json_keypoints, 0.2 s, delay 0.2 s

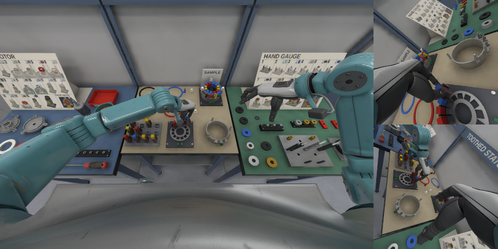R 388 -254 252, 0 0 -100, 71 71 0, 96, tips 15 -12 123, 21 106 124, 4 106 125. L 458 -4 98, 0 0 -100, -70 71 0, 4, tips 15 -32 124, 16 -56 126, 6 -45 63. Base. Camera 110 0 612, 51 0 -86, 0 -100 0
{"right": {"points": [387.9, -253.7, 372.2, 346.9, -295.0, 252.2, 428.9, -212.9, 252.1], "thumb": [15.2, -12.0, 123.1], "index": [21.2, 105.7, 124.2], "middle": [4.1, 106.3, 125.3]}, "left": {"points": [458.0, -4.3, 217.6, 449.6, 4.5, 97.6, 466.2, -12.3, 97.6], "thumb": [15.4, -31.8, 124.4], "index": [16.0, -55.5, 125.7], "middle": [6.4, -45.3, 62.7]}, "base": [0.0, 0.0, 0.000]}

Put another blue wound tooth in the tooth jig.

{"right": {"points": [387.9, -253.6, 372.1, 346.9, -294.8, 252.1, 428.9, -212.7, 252.0], "thumb": [15.0, -12.0, 123.1], "index": [21.2, 105.6, 124.3], "middle": [4.0, 106.3, 125.3]}, "left": {"points": [456.6, -1.4, 214.2, 449.9, 5.5, 94.2, 464.0, -8.8, 94.2], "thumb": [16.1, -44.1, 120.7], "index": [17.9, -43.8, 121.7], "middle": [6.4, -45.2, 62.5]}}
